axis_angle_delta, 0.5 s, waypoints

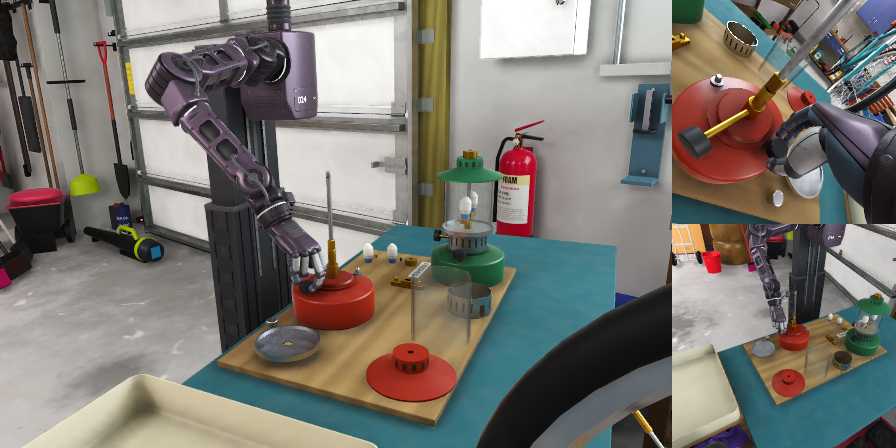R 387 -497 914, -1 0 -100, 98 -18 -1, 30, tips 13 18 105, 20 61 105, 5 61 106, -8 34 53, -18 34 48. Base. Camera 862 -1260 1281, -45 85 -28, 89 46 -4

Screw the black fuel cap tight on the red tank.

position: 0.0 -0.1 0.0; rotation: 0.01 -0.01 1.00 22.6; gripper: 3.0; thumb: 0.0 0.0 0.0; index: 0.0 0.0 0.0; middle: 0.0 0.1 0.0; ring: 0.0 0.0 0.2; little: 0.1 -0.1 0.2
base: 0.0 0.0 0.0
